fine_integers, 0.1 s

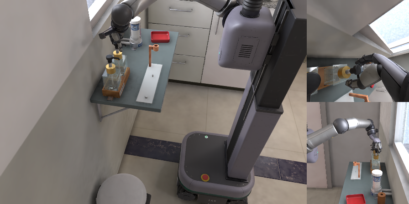R 540 61 168, -8 -7 -99, 60 -80 1, 50, tips 13 8 105, 20 71 105, 5 71 105, -8 34 55. Base. Camera 249 934 742, 11 -70 -70, -99 -17 1
53984,6122,16816,29378,9796,-1588,4968,1257,845,10453,1984,7091,10519,539,7055,10500,-825,3375,5524,0,0,0

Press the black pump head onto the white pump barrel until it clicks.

54025,6123,17277,29374,9799,-1591,5040,1186,831,10465,1989,7083,10522,534,7063,10495,-827,3374,5535,-15,7,0
